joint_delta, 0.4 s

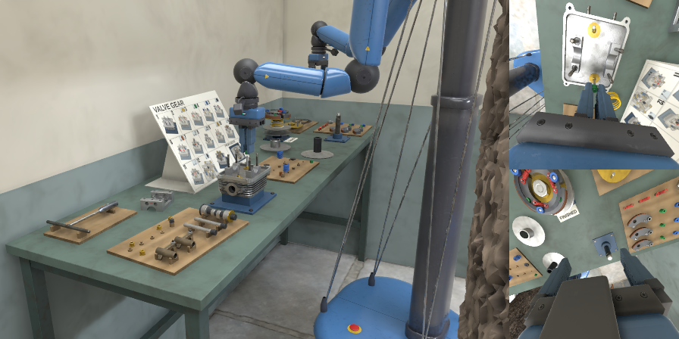R joints 20 28 81 0 -108 -20, 562 -394 265, 0 0 -100, 0 -100 0, 94. L joints 32 -5 103 0 -98 -111, 357 389 150, 0 0 -100, 98 20 0, 11. Torso joints 845. Base. Camera -434 1403 484, 57 -76 -30, -80 -60 0

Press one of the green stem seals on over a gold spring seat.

L500500472500528500490 B500500500
